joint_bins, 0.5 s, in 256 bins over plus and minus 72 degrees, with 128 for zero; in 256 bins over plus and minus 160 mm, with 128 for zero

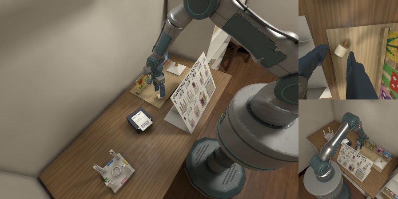R joints -5 56 97 3 26 110, 594 61 81, 0 3 -100, 95 -31 -1, 56. Torso joints 330. Base. Camera 178 533 823, 44 -40 -80, -76 -65 -9

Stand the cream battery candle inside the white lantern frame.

127 128 128 124 128 157 158 128 128 128 128
